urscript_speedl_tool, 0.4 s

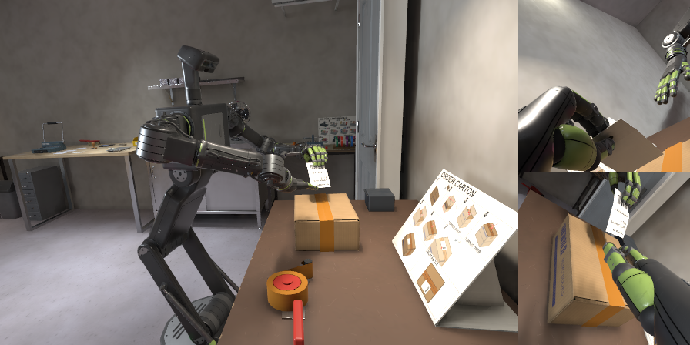R 85 346 929, 12 97 21, 51 -24 82, 29, tips 55 104 74, 27 143 97, 4 153 102, -18 145 98, -40 124 84. L 211 280 1216, 12 56 -82, -7 83 56, 0, tips 15 -44 123, 21 -56 124, 4 -56 124, -13 -52 121, -28 -55 109. Base. Camera 528, -2 23 97, 100 7 0

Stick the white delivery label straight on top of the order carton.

speedl(in_tool([-0.001, -0.001, 0.000, 0.00, 0.00, 0.00]), a=5) # right
rq_move(177) # right
set_thumb([0.000, 0.000, 0.000]) # right
set_index([0.000, 0.000, 0.000]) # right
set_middle([0.000, 0.000, 0.000]) # right
set_ring([0.000, 0.000, 0.000]) # right
set_little([0.000, 0.000, 0.000]) # right
speedl(in_tool([0.110, 0.004, 0.094, -0.04, 0.45, 0.28]), a=5) # left
rq_move(255) # left
set_thumb([0.000, 0.000, 0.000]) # left
set_index([0.000, 0.000, 0.000]) # left
set_middle([0.000, 0.000, 0.000]) # left
set_ring([0.000, 0.000, 0.000]) # left
set_little([0.000, 0.000, 0.000]) # left
set_base([0.000, 0.000, 0.000])
